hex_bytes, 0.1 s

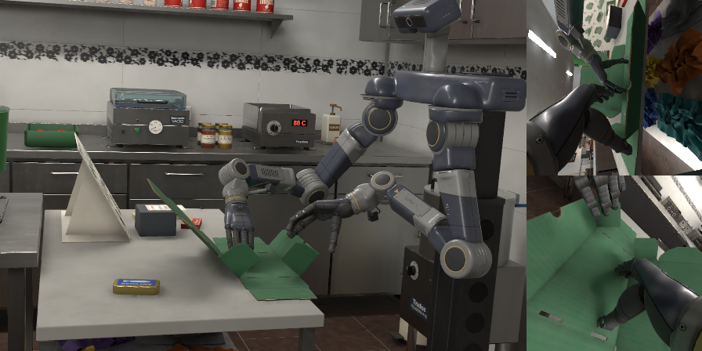R -27 529 1934, -2 100 -3, 23 -2 -97, 96, tips 15 -9 122, 21 105 124, 4 106 125, -13 107 122, -28 104 102. L 149 461 1867, -44 73 -52, 86 18 -48, 96, tips 15 13 123, 21 -106 124, 4 -107 125, -13 -107 122, -28 -104 102. Base. Camera 544, 1 16 99, 100 -5 0

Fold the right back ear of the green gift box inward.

8027FC7FF8008008001BC80080080080080080080080080080080080080080080085B7D487F7F778D851000800800800800800800800800800800800800800800800800800800
